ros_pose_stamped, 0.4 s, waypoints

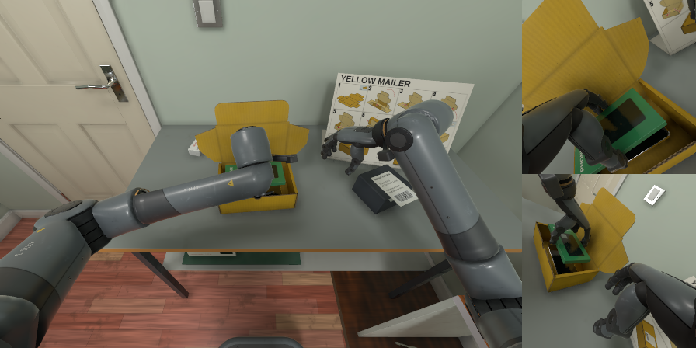R 554 -217 151, 7 7 -99, 77 63 10, 60, tips 17 9 124, 27 85 125, 6 85 125, -16 85 121. L 558 15 98, 2 2 -100, -100 -9 -2, 83, tips 16 1 123, 28 -98 125, 6 -98 125, -14 -43 56. Base. Head 0 47. Camera 130 -2 555, 68 0 -73, 0 -100 0
right_pose: {position: {x: 0.5538, y: -0.2171, z: 0.1507}, orientation: {x: 0.430, y: 0.902, z: 0.048, w: 0.016}}
right_gripper: {position: 0.0596}
right_thumb: {thumb_x: 0.0166, thumb_y: 0.0088, thumb_z: 0.1237}
right_index: {index_x: 0.0270, index_y: 0.0849, index_z: 0.1249}
right_middle: {middle_x: 0.0056, middle_y: 0.0850, middle_z: 0.1249}
right_ring: {ring_x: -0.0160, ring_y: 0.0849, ring_z: 0.1207}
left_pose: {position: {x: 0.5580, y: 0.0149, z: 0.0977}, orientation: {x: -0.739, y: 0.674, z: 0.001, w: 0.012}}
left_gripper: {position: 0.0825}
left_thumb: {thumb_x: 0.0164, thumb_y: 0.0012, thumb_z: 0.1235}
left_index: {index_x: 0.0282, index_y: -0.0976, index_z: 0.1247}
left_middle: {middle_x: 0.0056, middle_y: -0.0980, middle_z: 0.1247}
left_ring: {ring_x: -0.0136, ring_y: -0.0429, ring_z: 0.0562}
base: {forward: 0.0000, left: 0.0000, turn_left: 0.000}
head: {pan: 0.000, tilt: 0.820}

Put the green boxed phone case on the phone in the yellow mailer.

right_pose: {position: {x: 0.5535, y: -0.2158, z: 0.1512}, orientation: {x: 0.430, y: 0.902, z: 0.048, w: 0.016}}
right_gripper: {position: 0.0601}
right_thumb: {thumb_x: 0.0165, thumb_y: 0.0085, thumb_z: 0.1241}
right_index: {index_x: 0.0270, index_y: 0.0851, index_z: 0.1249}
right_middle: {middle_x: 0.0056, middle_y: 0.0852, middle_z: 0.1249}
left_pose: {position: {x: 0.5605, y: 0.0127, z: 0.0397}, orientation: {x: -0.730, y: 0.683, z: -0.004, w: 0.012}}
left_gripper: {position: 0.0686}
left_thumb: {thumb_x: 0.0179, thumb_y: -0.0127, thumb_z: 0.1245}
left_index: {index_x: 0.0283, index_y: -0.0894, index_z: 0.1259}
left_middle: {middle_x: 0.0056, middle_y: -0.0929, middle_z: 0.1252}
left_ring: {ring_x: -0.0134, ring_y: -0.0422, ring_z: 0.0562}
